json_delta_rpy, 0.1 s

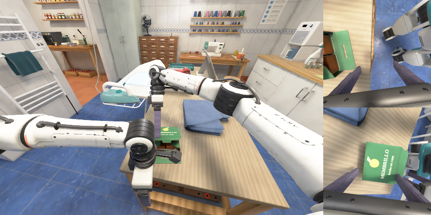R 499 -98 917, -42 11 -90, -87 23 44, 128. L 311 -16 857, -2 1 -100, -97 26 2, 110. Base. Camera 154 -23 1314, 77 -21 -61, -26 -97 0

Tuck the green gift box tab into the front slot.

{"left": {"position": {"x": 0.3, "y": -0.1, "z": -0.7}}}
